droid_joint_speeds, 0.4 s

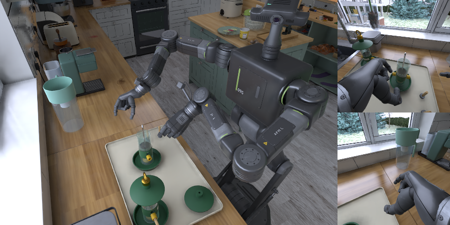R joints 96 67 -108 114 -143 58 -51, 536 -316 149, 45 38 -81, 65 -76 0, 47, tips 15 4 124, 15 89 125, 6 44 74, -10 41 66, -21 39 60. L joints 75 12 -82 116 28 -98 133, 433 -90 181, 27 -53 -80, -89 -46 0, 31, tips 16 -15 109, 16 -79 111, 6 -43 75, -10 -40 66, -22 -39 59. Torso joints 390. Base. Camera 757 575 860, -36 -69 -62, -87 49 -3

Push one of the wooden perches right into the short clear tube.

[0.00, -0.01, 0.00, 0.00, 0.00, 0.00, 0.00, 0.50, 0.000, 0.000, 0.000, 0.000, 0.000, 0.000, 0.000, 0.000, 0.000, 0.000, 0.000, 0.000, 0.000, 0.000, 0.000, -0.13, -0.43, -0.32, -0.12, -0.23, -0.11, 0.24, 0.82, 0.001, -0.010, 0.000, 0.001, 0.011, -0.001, 0.000, 0.000, -0.003, 0.000, 0.000, 0.000, 0.000, 0.000, 0.000, 0.000, 0.000, 0.000, 0.000]
